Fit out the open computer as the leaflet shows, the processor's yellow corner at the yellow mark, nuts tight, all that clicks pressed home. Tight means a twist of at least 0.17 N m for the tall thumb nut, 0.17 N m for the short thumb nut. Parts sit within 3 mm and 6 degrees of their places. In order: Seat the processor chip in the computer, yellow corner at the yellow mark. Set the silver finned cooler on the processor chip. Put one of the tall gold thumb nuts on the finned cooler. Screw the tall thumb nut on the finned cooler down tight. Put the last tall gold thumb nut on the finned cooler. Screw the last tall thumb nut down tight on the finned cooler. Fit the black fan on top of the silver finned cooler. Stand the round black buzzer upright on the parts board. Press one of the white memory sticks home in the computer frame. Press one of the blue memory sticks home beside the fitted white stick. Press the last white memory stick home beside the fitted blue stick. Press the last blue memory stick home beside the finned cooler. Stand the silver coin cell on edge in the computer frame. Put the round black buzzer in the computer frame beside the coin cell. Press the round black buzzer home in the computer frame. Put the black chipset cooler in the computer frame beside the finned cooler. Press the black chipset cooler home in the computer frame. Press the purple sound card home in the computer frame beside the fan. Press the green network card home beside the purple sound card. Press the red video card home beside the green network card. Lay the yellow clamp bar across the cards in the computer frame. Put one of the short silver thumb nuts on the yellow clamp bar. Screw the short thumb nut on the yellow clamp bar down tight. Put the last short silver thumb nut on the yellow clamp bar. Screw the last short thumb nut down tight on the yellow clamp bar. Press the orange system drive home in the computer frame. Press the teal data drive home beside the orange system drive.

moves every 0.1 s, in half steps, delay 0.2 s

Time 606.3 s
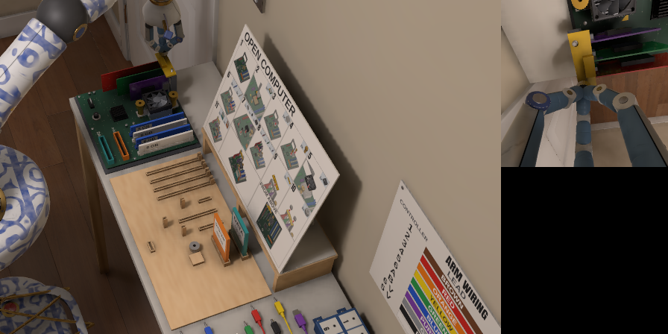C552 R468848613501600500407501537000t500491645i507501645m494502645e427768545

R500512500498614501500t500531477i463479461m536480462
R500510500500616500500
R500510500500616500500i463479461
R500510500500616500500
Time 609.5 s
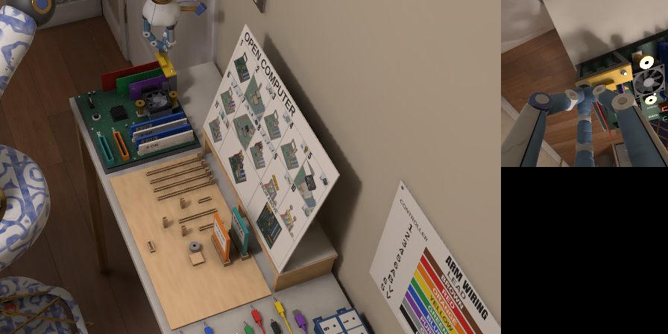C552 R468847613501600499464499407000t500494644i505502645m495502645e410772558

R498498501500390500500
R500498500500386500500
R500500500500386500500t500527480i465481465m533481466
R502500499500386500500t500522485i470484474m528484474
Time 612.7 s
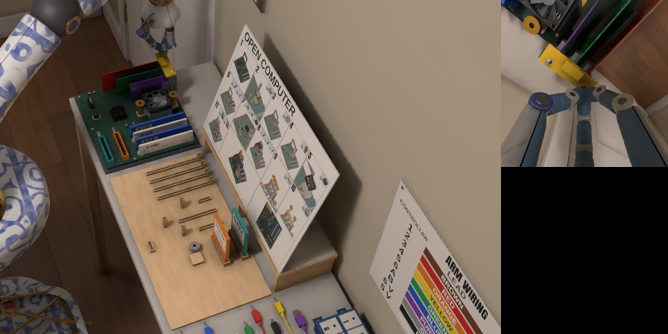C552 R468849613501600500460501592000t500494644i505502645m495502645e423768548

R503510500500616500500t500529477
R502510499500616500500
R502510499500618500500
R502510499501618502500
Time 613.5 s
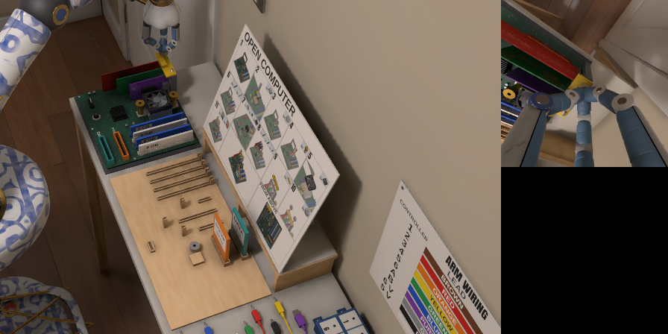C552 R468849613500600500595500530000t500494644i505502645m495502645e417768552

R500510497500618500500
R500510497498618501500
R499510498498616501500e480514517
R500512497500616500500
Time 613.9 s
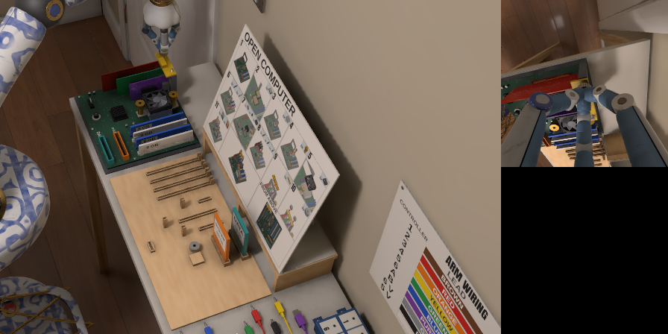C552 R468849613500600500586500448000t500494644i505502645m495502645e414769554

R499512498500616500500
R500512497498618501500
R500512500498618501500
R499512498498612501500
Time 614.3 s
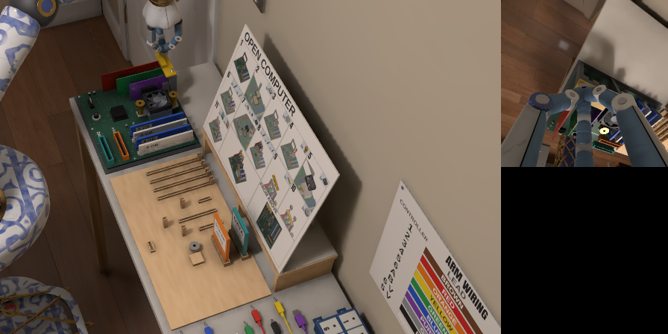C552 R468849613501600500519500402000t500494644i505502645m495502645e411771557

R499512498498594501500
R499512498498570501500
R499512498500538500500
R499512498500514500500
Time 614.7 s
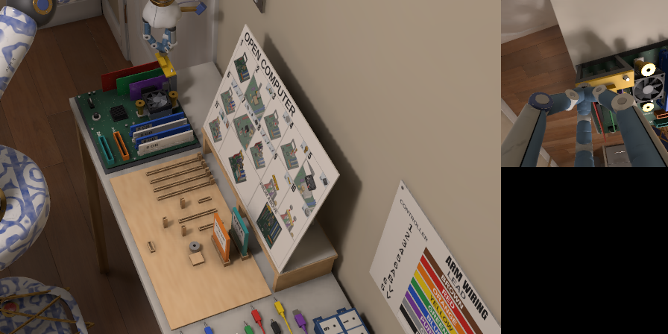C552 R469849613501600500454500411000t500494644i505502645m495502645e409773558

hold
hold
R499500498
R499490498498498501500
R500488500498478501500
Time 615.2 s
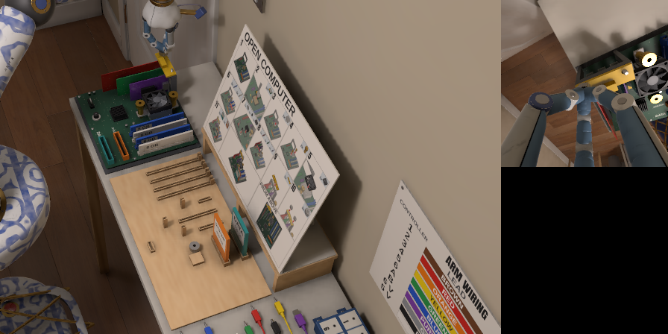C552 R468849613501600500449500414000t500494644i505502645m495502645e409772558

R500492500500452500500
R500498500500422500500
R500500500500400500500
R500500500500390500500
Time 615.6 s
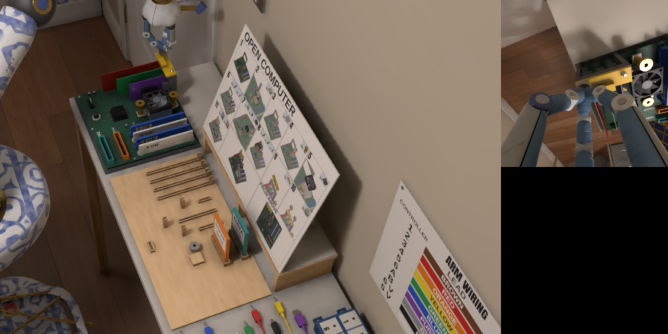C552 R468847613500600499471499404000t500494644i505502645m495502645e410771557

R500500500500386500500
R500498500500386500500t500525482i468481469m531482470
R500498500500386500500t500519487i474485477m525486478
R500500500500386500500t500513492i481488485m518489486
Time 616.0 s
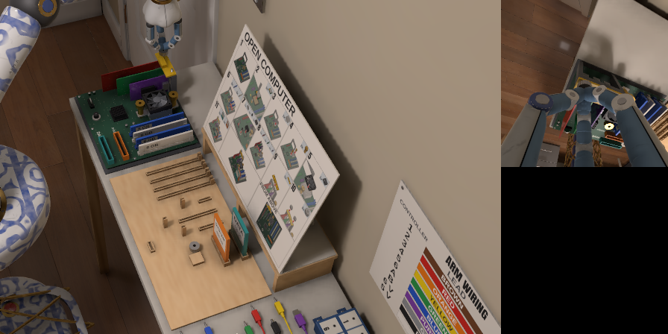C552 R468847613501600499550499413000t500494644i505502645m495502645e413770555

R499500498500386500500t500507496i488493492m511493493e508494493
R500500500500386500500t500500499i496498498m502498498
R500500500500386500500t500499499i498500499m500500499
R502500499500386500500t500500499i498500499
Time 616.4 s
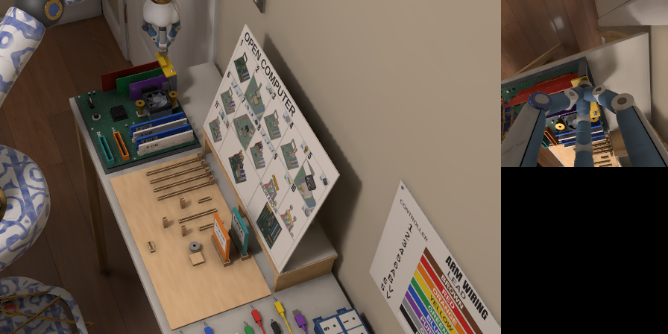C552 R468847613501600499598499479000t500492645i505502645m494502645e415768553

R500498500500386500500
R500498500498386501500m502499499
R500500500498386501500
R500502500500386500500
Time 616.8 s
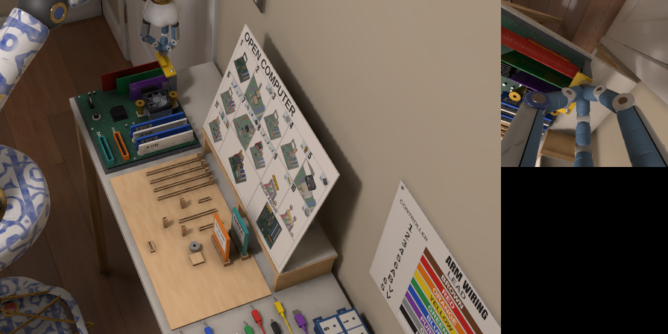C552 R468847613501600500580500560000t500490645i506503646m492502645e418768551

R499500498500386500500
R499500498500388500500t500502500m503499499
R500500500500386500500i497499499
R500500500500386500500
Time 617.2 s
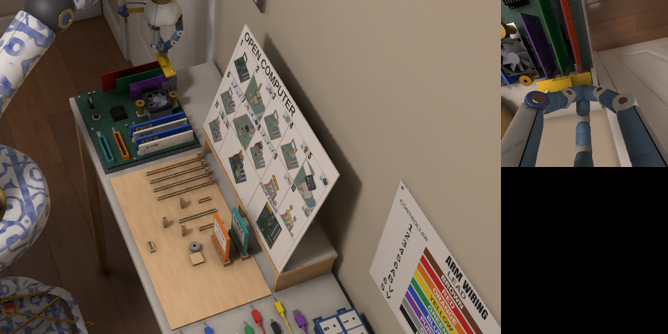C552 R468847613501600499509501600001t500490645i506503646m492502645e421767548

R500500500500386500500
R500500500500386500500t500502499i496499498
R500500500500390500500
R500500500499410498500t500503499m503499499
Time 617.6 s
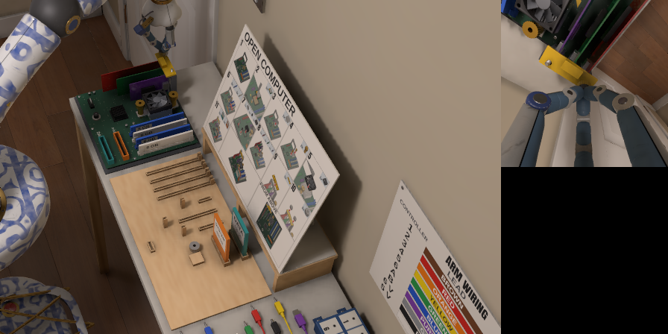C552 R468847613500600500432501573000t500490646i506503646m492503646e425768546

R500500500499436498500
R498508501500466500500
R500516500500492500500m504498498
R500516500500522500500
